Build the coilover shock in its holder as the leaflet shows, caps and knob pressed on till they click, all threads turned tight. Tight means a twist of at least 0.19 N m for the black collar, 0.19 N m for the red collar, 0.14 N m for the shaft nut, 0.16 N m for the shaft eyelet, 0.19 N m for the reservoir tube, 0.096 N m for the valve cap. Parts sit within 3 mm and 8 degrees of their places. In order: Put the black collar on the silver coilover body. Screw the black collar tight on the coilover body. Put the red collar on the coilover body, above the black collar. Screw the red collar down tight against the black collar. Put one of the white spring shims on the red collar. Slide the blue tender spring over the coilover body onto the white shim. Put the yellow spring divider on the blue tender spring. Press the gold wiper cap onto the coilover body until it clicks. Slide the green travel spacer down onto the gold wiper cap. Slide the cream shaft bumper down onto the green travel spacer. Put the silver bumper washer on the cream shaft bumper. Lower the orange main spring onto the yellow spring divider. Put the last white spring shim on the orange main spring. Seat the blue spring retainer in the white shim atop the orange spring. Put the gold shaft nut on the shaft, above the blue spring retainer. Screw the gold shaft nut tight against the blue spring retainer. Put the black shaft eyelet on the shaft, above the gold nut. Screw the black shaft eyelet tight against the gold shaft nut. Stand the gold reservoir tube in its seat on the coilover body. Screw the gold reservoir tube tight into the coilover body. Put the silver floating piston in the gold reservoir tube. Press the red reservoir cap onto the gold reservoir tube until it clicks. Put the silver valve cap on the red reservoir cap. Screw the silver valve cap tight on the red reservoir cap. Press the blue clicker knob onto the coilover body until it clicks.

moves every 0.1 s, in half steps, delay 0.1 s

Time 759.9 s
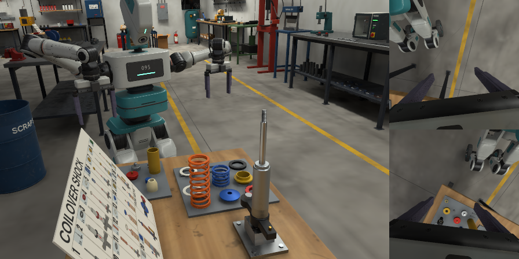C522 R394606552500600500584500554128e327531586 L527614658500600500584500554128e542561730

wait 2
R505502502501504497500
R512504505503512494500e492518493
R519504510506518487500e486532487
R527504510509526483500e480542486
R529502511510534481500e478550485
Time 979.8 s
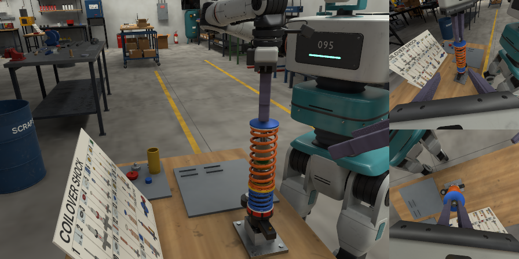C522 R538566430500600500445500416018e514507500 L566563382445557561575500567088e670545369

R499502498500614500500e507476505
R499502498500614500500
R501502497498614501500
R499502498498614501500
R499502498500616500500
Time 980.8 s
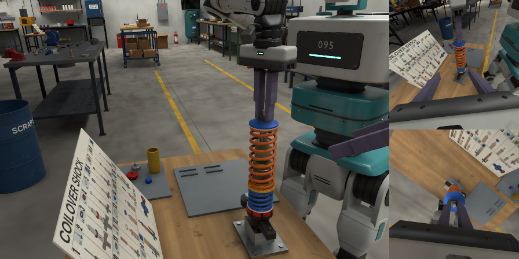C522 R538567430501600500463500593018e519494502 L566563382445557561575500567088e670545369

R500502500501614502500
R499502498501614502500
R499502498501614502500
R497502499500608500512
R498502501500566500500
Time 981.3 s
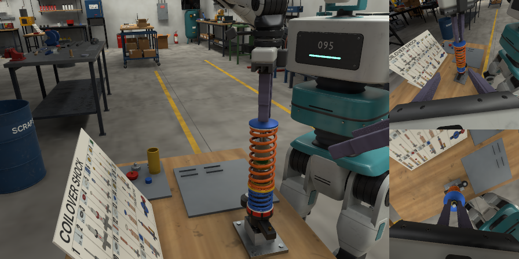C522 R538567430500600500556500583018e525488503 L566563382445557561575500567088e669545369

R500500500501522502500
hold
R500500500500500500500
hold
hold
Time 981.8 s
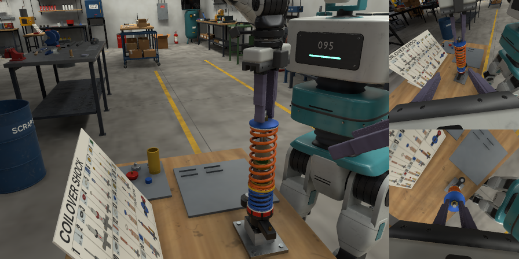C522 R538567430500600500571500570030e525487502 L566563382445557561575500567088e669545369

hold
hold
R500500500500452500500
R500500500500402500500
R500500500500386500500
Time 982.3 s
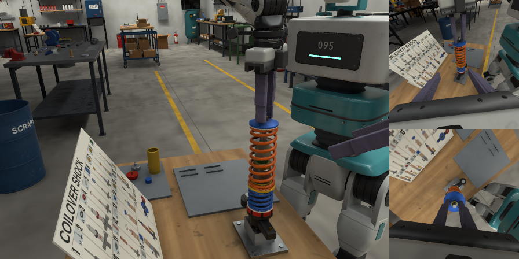C522 R538567430500600500531500595030e523490502 L566563382445557561575500567088e669545369

R500500500500386500500e483522498
R500500500500386500500
R500500500500386500500
R500500500500386500500
R500500500500386500500
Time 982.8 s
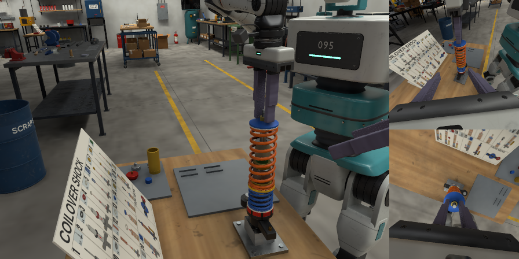C522 R538567430500600500430500572030e518497502 L566563382445557561575500567088e670545369

R500500500500386500500
R500500500500386500500
R500500500500386500500e492518498
R500500500502386499500
R500500500502386499500
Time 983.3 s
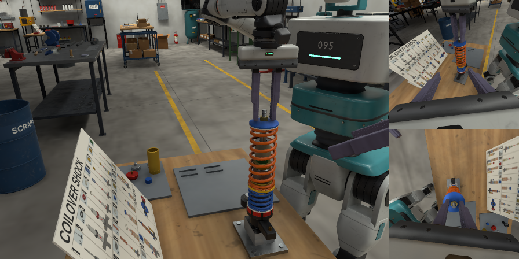C522 R538567430500600500404500472030e515503501 L566563382445557561575500567088e670545369

R502500499500384500500
R499500498499384498500
R500500500500386500500
R500500500500386500500e496512498
R500500500500386500500
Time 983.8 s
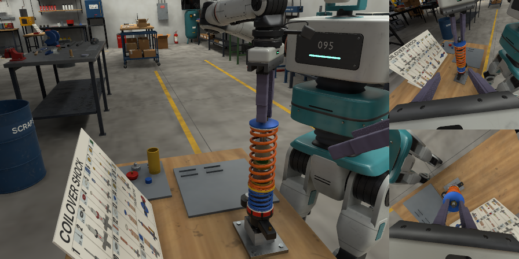C522 R538567430500600500471500404030e513508500 L566563382445557561575500567088e669545369

R500502500500386500500
R500502500500386500500
R500500500501386502500
R500500500501386502500
R501500502502386499500
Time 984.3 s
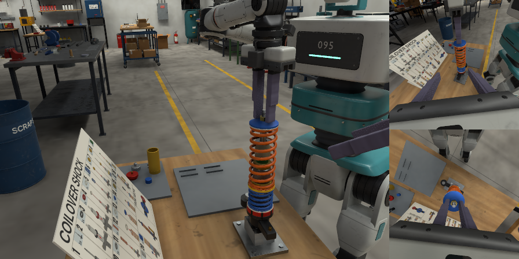C522 R538567430500600500571500430030e512513499 L566563382445557561575500567088e670545369

R500500500502394499470
R500500500500434500500
R502500499500476500500
R500500500
hold
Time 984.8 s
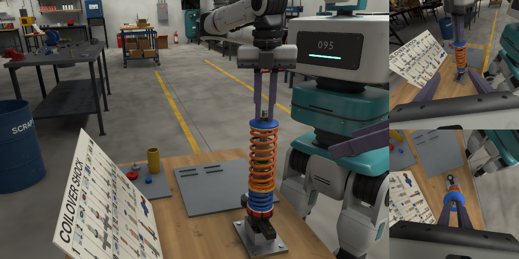C522 R538567430500600500597500474018e512515498 L566563382445557561575500567088e670545369

hold
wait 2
R500500500500548500500e502488503
R500500500500596500500
R500500500500612500500
R500500500501612502500
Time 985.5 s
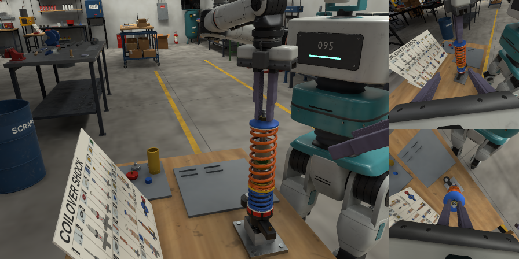C522 R538567430500600500559500419018e513512499 L566563382445557561575500567088e669545369

R502500499501612502500
R502500499500612500500
R500500500500612500500
R500500500500612500500
R501500497500614500500e505480504
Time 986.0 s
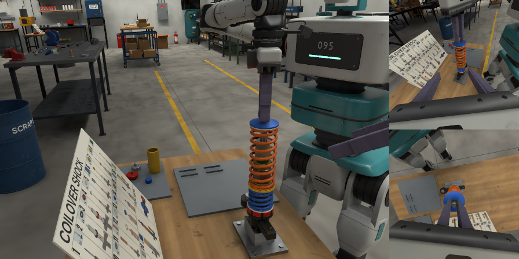C522 R538567430500600501457501410018e513509500 L566563382445557561575500567088e669545369

R501500497500614500500
R502500499498612501500
R500500500498612501500
R499500498500612500500
R499500498500612500500e511474503
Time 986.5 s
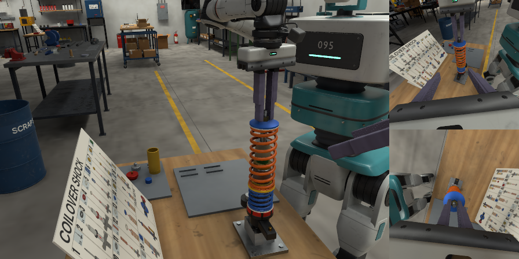C522 R538567430501600500401501484018e515504501 L566563382445557561575500567088e670545369

R501500497501612502500
R499500498501612502500
R500500500501614502500
R498500501498614501500
R499500498499614503500
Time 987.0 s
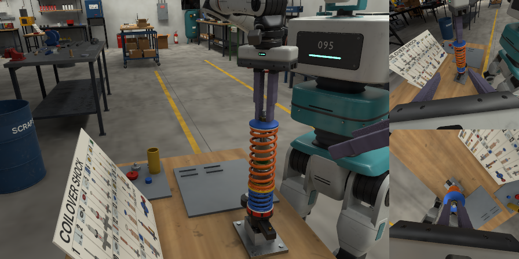C522 R538567430500600500447500585018e518497502 L566563382445557561575500567088e670545369

R499500498501606502500
R499500498500566500500
R499500498500524500500
hold
R499500498500504500500
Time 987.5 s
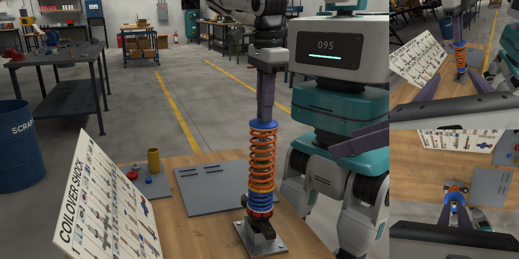C522 R538567430500600500483500599018e520494502 L566563382445557561575500567088e670545369

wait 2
R499500498500526500500
R499500498500544500500e510484501
R499500498500532500500
R499500498500514500500
hold
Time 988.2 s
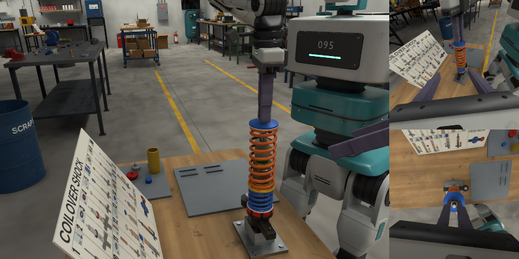C522 R538567430500600500504500600019e521492502 L566563382445557561575500567088e670545369

hold
R499500498498502501513
hold
hold
R499500498500502500500
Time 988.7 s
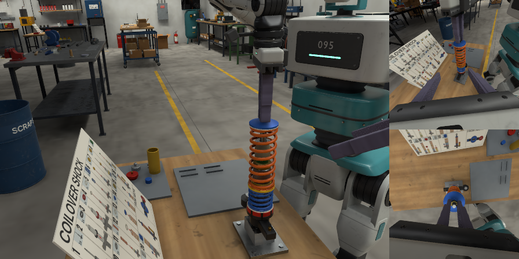C522 R538567430500600500504500600025e521492502 L566563382445557561575500567088e670545369

hold
hold
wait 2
R498476501
R498452504500498500500
R489450513500490500500
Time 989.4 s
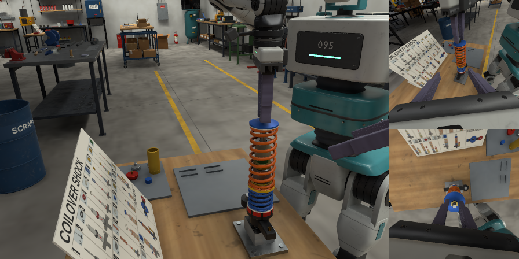C522 R538563430500600500505500600032e522490503 L566563382445557561575500567088e670545369

R477462524500482500505
R457478543500468500500
R440494560500456500509
R424510573500450500500
R414522579500450500500
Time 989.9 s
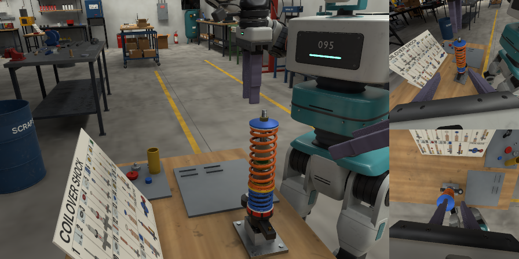C522 R524557443500600499472501596041e513492518 L566563382445557561575500567088e670545369

R410536576503462501500
R411550569503476501500
R410562560502488499500
R409570559500496500500e478540554
R408572557e483538551
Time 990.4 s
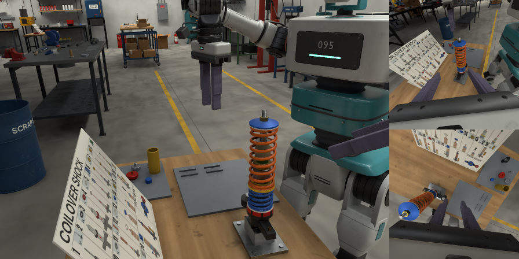C522 R502570460501600500452500588041e504503536 L566563382445557561574500567088e670545369

R410572556e484542546
R409572554e487542537
R407572555e490538531
R410572556
R410572556499498503500
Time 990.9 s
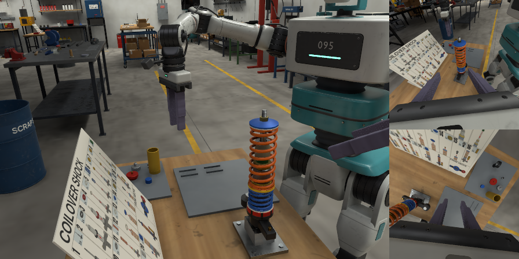C522 R476590475501600500452500588041e500515546 L566563382445557561574500567088e670545369

R407572555497500506500
R403570555495502512500
R401566556490502519500
R398562556486502528500
R394556556481504539500
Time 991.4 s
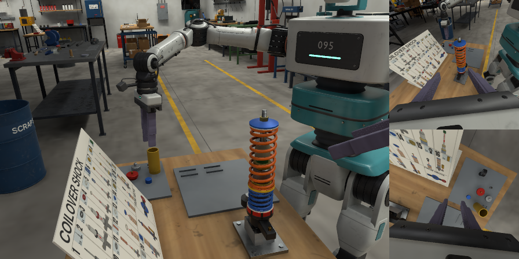C522 R447611493487599494453500588041e500526555 L566563382445557561574500567088e670545369

R393552554477506545500
R400550555477508548500e517530562
R411550550476506546500e517528550 Le500500500
R431556532480504534500
R450562513488502523500
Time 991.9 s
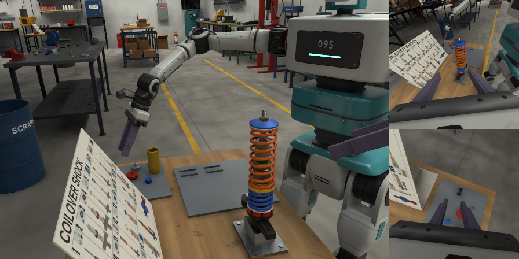C522 R422627507451584477458500591041e503535568 L566564382445557561575500567088e670545369

R466554496
R480542493
R491522492
hold
hold
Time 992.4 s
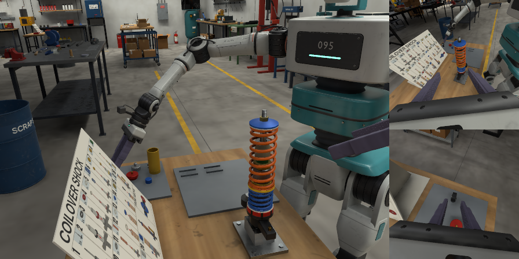C522 R417636507447581476458500591041e502540563 L566563382445557561575500567088e670545369

hold
hold
R486514492498506501500
R472528486498510501500
R464538481500512500500
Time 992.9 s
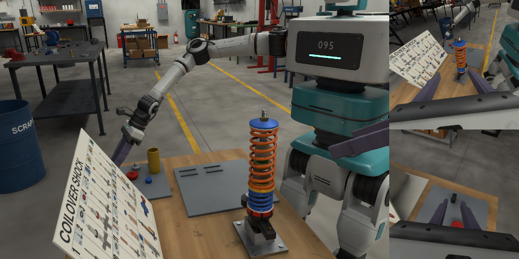C522 R414639505446581477461500592041e501543558 L566563382445557561575500567088e670545369

R461540481500512500500
R469536486500508500500
R477528492501504502500
R487516498501502502500
hold
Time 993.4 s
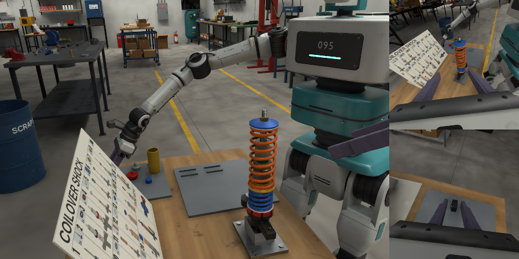C522 R407647502445581481467500594041e500553545 L566563382445557561575500567088e670545369

hold
R499500498500500500468
hold
hold
hold
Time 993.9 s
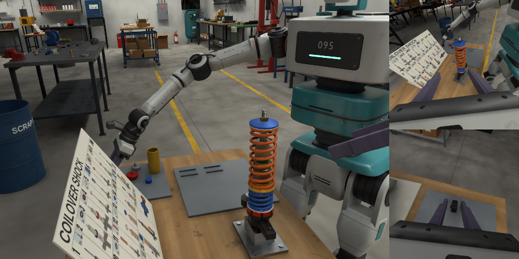C522 R407647502444581481467500595031e500553545 L566563382445557561575500567088e670545369

hold
hold
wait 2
R502474499
R505446497
R521428493500498500500
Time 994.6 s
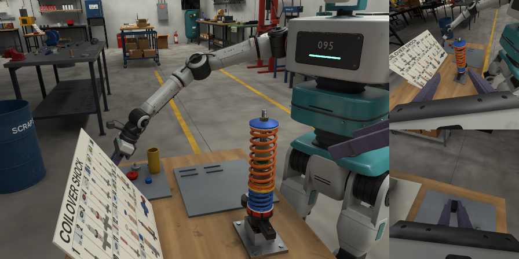C522 R407642502444581481467500595017e500548548 L566563382445557561575500567088e669545369

R544422484500494500500
R568418473500492500500
R585416463501490497500e511438560
R594416458501490497500e515446551
R596418459499490498500e516454544
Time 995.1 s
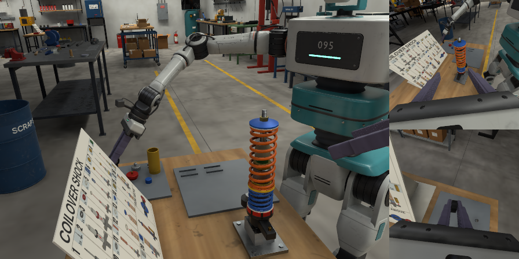C522 R423621495445581477461500592017e501531564 L566563382445557561575500567088e670544369

R595418457499488498500e516464537
R597418456501484497500
R598420454502480496500
R597422452502478496500
R599424451502474496500
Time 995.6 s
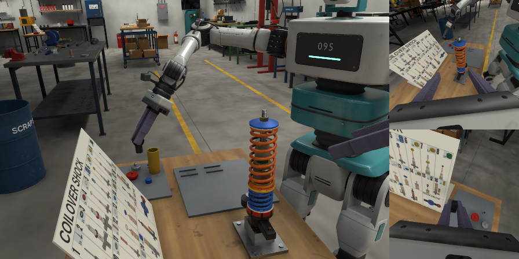C522 R452597481451581469447500585017e506523572 L566563382445557561575500567088e669545369

R599424448502470496500e505468502
R600426445502468496500e502466496
R602428444502464496500e501468490
R602430444502460496500e501468481
R602428444502458496500e500466479
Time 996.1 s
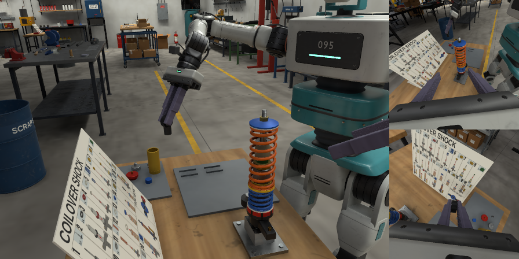C522 R477578469462583459426500567017e507515571 L566564382445557561575500567088e670545369

R605428445502452496500e501466477
R607428446502448499500e500470475
R608428448497442499500e501474481
R609428449496436500500
R607428453495434498500
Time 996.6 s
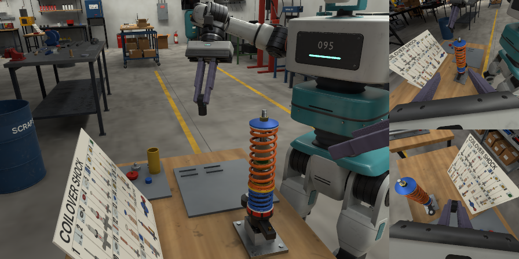C522 R505559455486583447403499525017e507506564 L566563382445557561575500567088e669545369

R605436454495436498500
R596456455495450498500
R586478458495466498500
R565498465496484498500e499484462
R546506476499494498500
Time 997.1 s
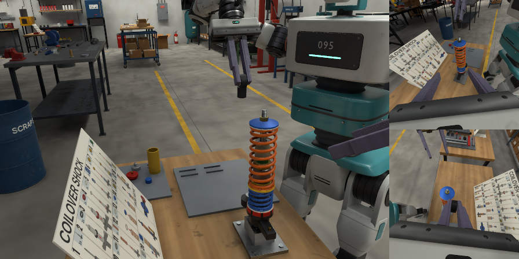C522 R531547443511581443402500480017e505502553 L566564382445557561575500567088e670545369

R523504487
R507502496
hold
hold
hold
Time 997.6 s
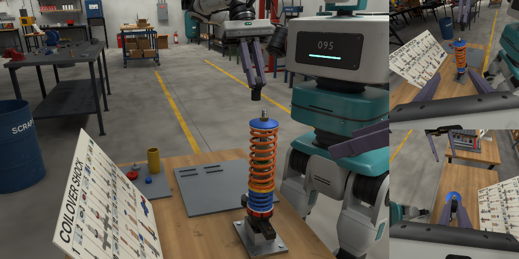C522 R536548441512581443402500479017e505501550 L566563382445557561575500567088e669545369

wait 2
R503500485
R506502467
R510504453
R513502449
R510502457
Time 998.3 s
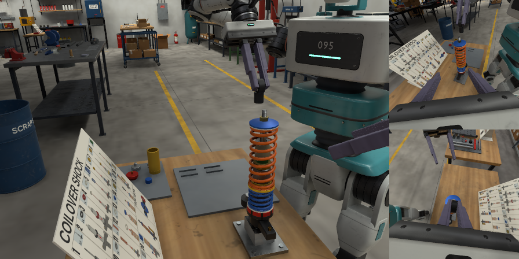C522 R537549433513581443402500479017e505499541 L566564382445557561575500567088e670545369

R506502469
R503500485
R502500495
R500510500
R500518500
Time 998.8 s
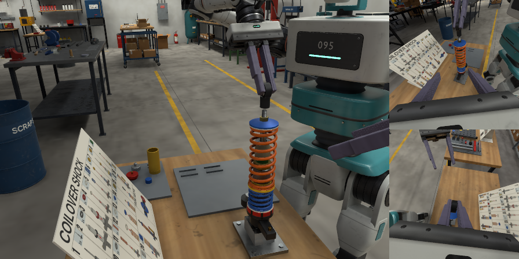C522 R539549427512581443402500479017e506499536 L566563382445557561575500567088e669545369

R500514500
hold
hold
hold
R500506500
R500514500
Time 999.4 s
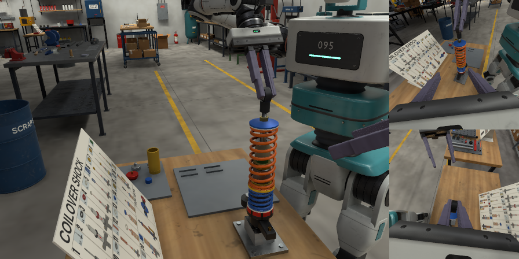C522 R539552427512581443402500479017e505500536 L566563382445557561575500567088e670545369

R500512500
hold
hold
R497504499500520500500e512476500
R496506500500540500500
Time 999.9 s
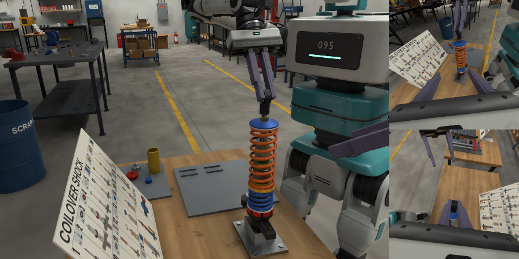C522 R538553427509581442401500485017e506498537 L566563382445557561575500567088e670545369

R496506500500546500500
R496506500500546500500
R496506500500546500500
R496506500500546500500e538452469
R494506501500546500500
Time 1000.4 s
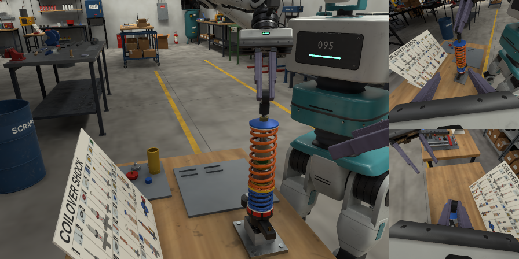C522 R537553427486581443403500524017e515485531 L566563382445557561575500567088e669545369

R497506502500544500500
R497506502500528500500
R498506501500510500539
hold
hold
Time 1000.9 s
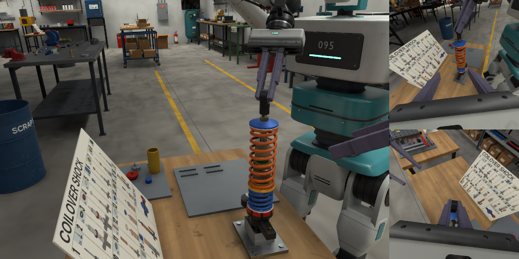C522 R537553428472581448412500547017e520480526 L566563382445557561575500567088e670545369

hold
hold
hold
hold
hold
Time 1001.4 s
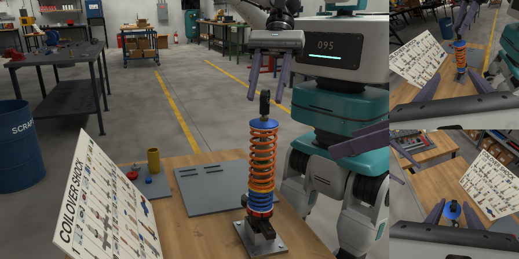C522 R537554428472581448412500547056e520481526 L566563382445557561575500567088e670545369

R497498499522500490500
R499496498543500478500
R505498502552500470500
R507502508554500469500
R509506511549500472500
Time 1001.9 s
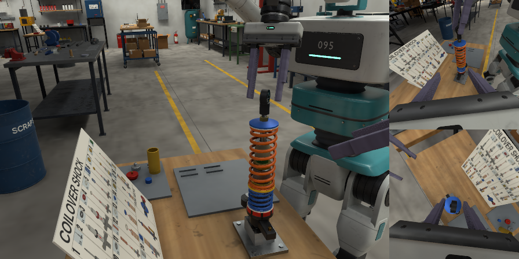C522 R537554428490598481412500547056e520485512 L566563382445557561574500567088e670545369

R509506511539500480500
R504504507524500489500
hold
hold
R500500500498500501500
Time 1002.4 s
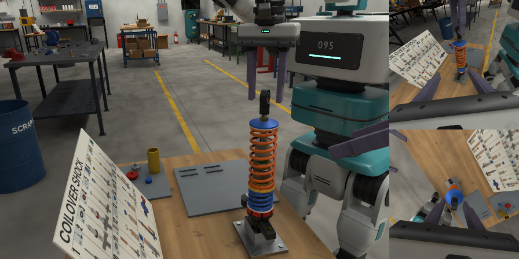C522 R538555430500600501412500547056e523489503 L566563382445557561575500567088e670545369

hold
hold
hold
R498502501
R497504499500500500460
R497504499500500500460
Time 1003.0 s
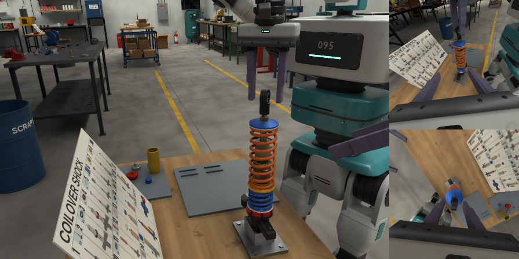C522 R538555430500600500412500547056e522490503 L566563382445557561575500567088e670545369

R500502500500500500460
hold
hold
R500500500500500500463
hold
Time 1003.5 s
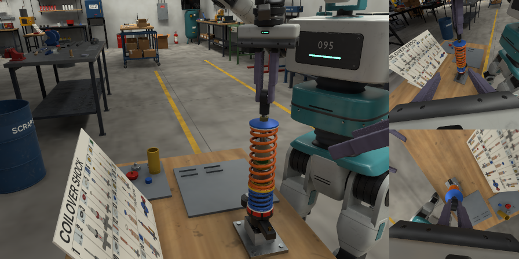C522 R538555430500600500412500547018e522490503 L566563382445557561575500567088e670545369

hold
hold
hold
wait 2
R500502500500544500500
R500504500500590500500
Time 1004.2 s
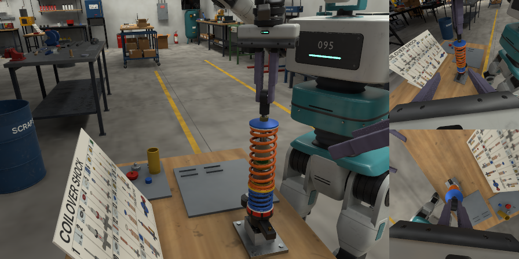C522 R538555430500600500419500558017e523489503 L566563382445557561575500567088e670545369

R500504500500606500500
R500504500500606500500e524472502
R500504500501606502500
R500504500501606502500
R498504501500606500500
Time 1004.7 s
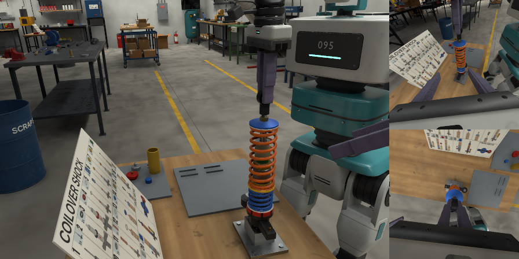C522 R538555430500600500506500600017e529482504 L566563382445557561575500567088e670545369

R498504501500606500500
R500504500503606501500
R500504500502598499535
R498504501500560500500
R500504500500522500500
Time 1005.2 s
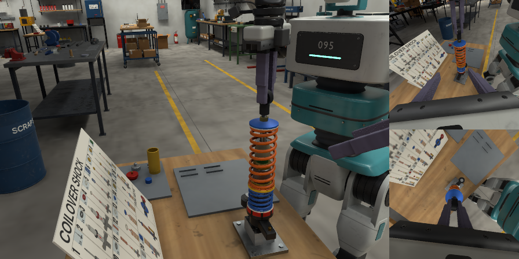C522 R538555430500600499578500562017e535477504 L566563382445557561575500567088e670545369

hold
hold
hold
hold
hold
R500500500500452500500
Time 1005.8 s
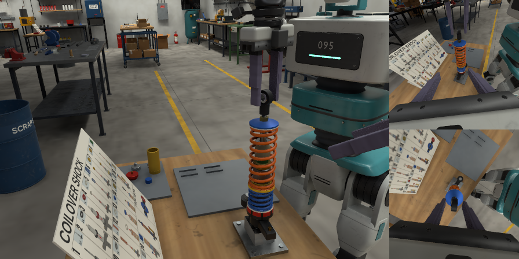C522 R538556430500600499581500559052e535477504 L566563382445557561575500567088e669545369

R500500500501404502500e478518498
R500500500501388502500
R500500500500388500500
R498500501502388499500
R500500500502388499500
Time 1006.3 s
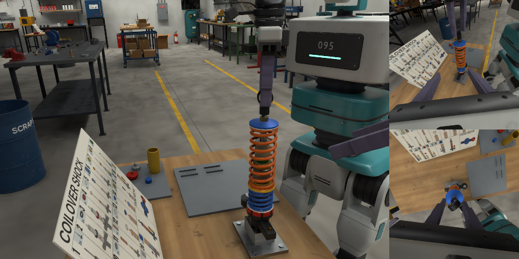C522 R538556430500600500484500599052e528483504 L566563382445557561575500567088e669545369

R500500500500388500500
R500500500500388500500e481520499
R500500500500388500500
R500500500500388500500
R500502500500388500500
